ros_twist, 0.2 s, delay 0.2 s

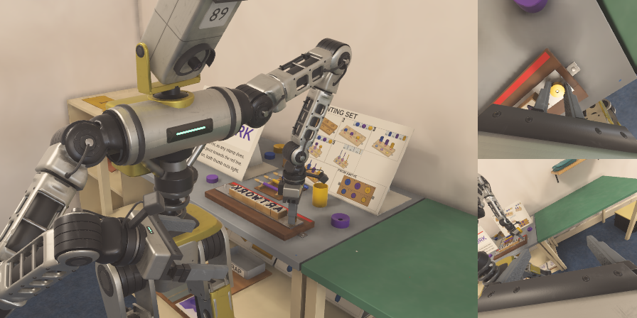R 388 -172 1141, 10 92 -38, 97 -18 -18, 110. L 25 415 843, 0 0 -100, 58 -81 0, 25. Base. Camera 974 -579 1579, -72 59 -37, 64 77 0

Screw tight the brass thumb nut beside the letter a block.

right_twist: {linear: {x: 0.000, y: 0.000, z: 0.000}, angular: {x: 0.00, y: 0.00, z: 0.00}}
right_gripper: {position: 0.110}
left_twist: {linear: {x: -0.003, y: 0.002, z: -0.001}, angular: {x: 0.00, y: 0.00, z: -0.60}}
left_gripper: {position: 0.000}
cmd_vel: {linear: {x: 0.000, y: 0.000}, angular: {z: 0.00}}
